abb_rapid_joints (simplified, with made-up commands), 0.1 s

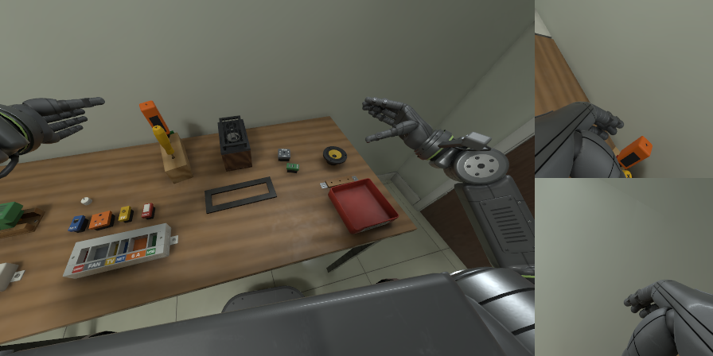R joints -23 50 37 129 112 -32 29, 429 -288 285, 34 93 -15, 90 -28 33, 81, tips 13 -10 103, 18 89 104, 3 90 105, -11 90 102, -24 88 86. L joints 0 103 15 140 -133 59 -9, 490 284 335, 80 -54 -27, -45 -83 32, 81, tips 13 10 103, 18 -89 104, 3 -89 105, -11 -90 102, -24 -88 86. Torso joints 660. Base. Camera 124 -10 523, 60 -9 -80, -15 -99 0
T_ROB_R: MoveAbsJ [-22.8,50.3,37.3,129.3,111.7,-31.6,28.9], v10, fine, tool0;
T_ROB_R: g_MoveTo 80.6;
T_ROB_R: Set_thumb [12.5,-10.3,103.3];
T_ROB_R: Set_index [17.8,89.0,104.3];
T_ROB_R: Set_middle [3.3,89.6,105.3];
T_ROB_R: Set_ring [-10.6,89.9,102.2];
T_ROB_R: Set_little [-23.7,87.8,85.8];
T_ROB_L: MoveAbsJ [-0.1,103.1,15.1,140.3,-132.6,59.4,-8.6], v10, fine, tool0;
T_ROB_L: g_MoveTo 80.6;
T_ROB_L: Set_thumb [12.6,10.3,103.3];
T_ROB_L: Set_index [17.8,-89.0,104.3];
T_ROB_L: Set_middle [3.3,-89.5,105.3];
T_ROB_L: Set_ring [-10.6,-90.1,102.1];
T_ROB_L: Set_little [-23.6,-87.9,85.7];
Set_torso [660.4];
Set_base [0.0,0.0,0.0];

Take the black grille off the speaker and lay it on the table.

T_ROB_L: MoveAbsJ [-0.2,103.2,15.2,140.3,-132.6,59.4,-8.5], v300, fine, tool0;
Set_base [-10.5,-18.6,6.6];
